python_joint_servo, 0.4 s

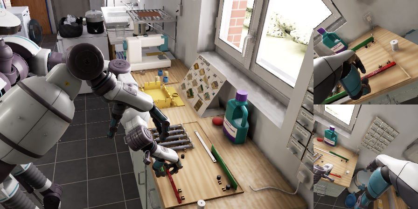R joints 98 73 -46 112 78 -94 34, 621 -424 479, 0 0 -100, 100 0 0, 119, tips 21 -13 152, 30 130 154, 6 130 155. L joints 98 6 -100 84 44 -84 102, 739 -185 55, 1 0 -100, -96 -27 -1, 6, tips 24 -39 133, 26 -78 135, 9 -54 93. Torso joints 521. Base. Camera 646 -1000 922, 5 85 -52, 100 -5 1
right.servo_j([1.707, 1.266, -0.799, 1.948, 1.367, -1.641, 0.587])
right.gripper.move(0.119)
right.move_thumb(0.021, -0.013, 0.152)
right.move_index(0.030, 0.130, 0.154)
right.move_middle(0.006, 0.130, 0.155)
left.servo_j([1.707, 0.099, -1.743, 1.474, 0.775, -1.475, 1.782])
left.gripper.move(0.006)
left.move_thumb(0.024, -0.039, 0.133)
left.move_index(0.026, -0.078, 0.135)
left.move_middle(0.009, -0.054, 0.093)
torso.move(0.521)
base.move(0.000, 0.000, 0.000)

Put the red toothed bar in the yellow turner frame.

left.servo_j([1.687, 0.093, -1.747, 1.426, 0.760, -1.447, 1.768])
left.gripper.move(0.007)
left.move_index(0.027, -0.078, 0.135)
left.move_middle(0.009, -0.054, 0.094)
